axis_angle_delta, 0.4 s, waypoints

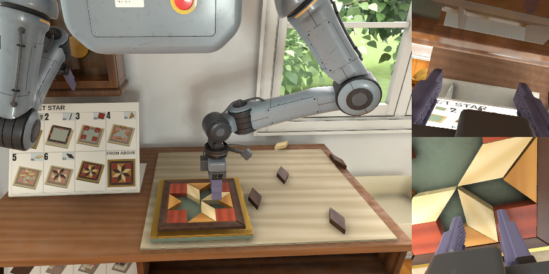R 83 -133 59, 0 0 -100, 100 0 0, 43. L 336 381 323, 56 0 -83, 0 -100 0, 94. Base. Camera -678 -65 595, 90 -5 -42, -5 -100 0

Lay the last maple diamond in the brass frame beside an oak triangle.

right position: 12.4 -10.1 1.3; rotation: -0.01 0.02 1.00 5.7; gripper: 5.2
left position: 0.0 0.0 0.0
base: 0.0 0.0 0.0
